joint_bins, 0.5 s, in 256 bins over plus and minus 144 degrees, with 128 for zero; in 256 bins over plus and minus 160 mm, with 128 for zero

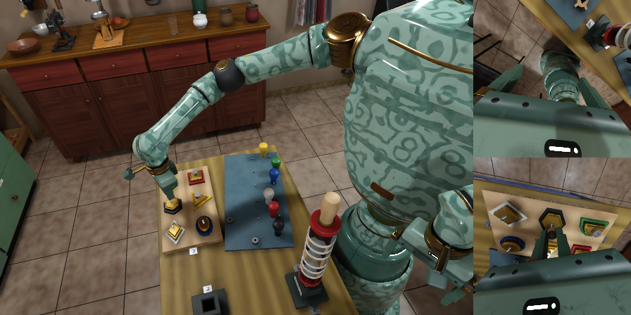R joints 69 48 -85 51 109 -82 30, 527 -468 91, -1 1 -100, -6 -100 0, 17. L joints 90 45 -104 142 102 -99 130, 282 157 220, 4 0 -100, 0 -100 0, 110. Torso joints 384. Base. Camera 687 140 810, -42 -58 -70, -78 63 -6

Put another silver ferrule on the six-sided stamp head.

127 127 128 126 128 129 127 0 128 128 128 128 128 128 128 255 128 128 128 128
